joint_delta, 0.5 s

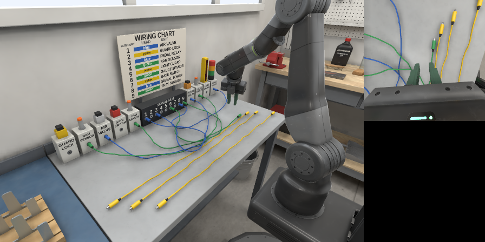R joints 17 30 94 -16 50 68, 491 -245 105, 7 -24 -97, -97 -26 0, 21. Torso joints 420. Base. Camera 16 627 556, 59 -63 -51, -72 -69 1

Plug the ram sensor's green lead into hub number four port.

R571576511460423582500 B500500500
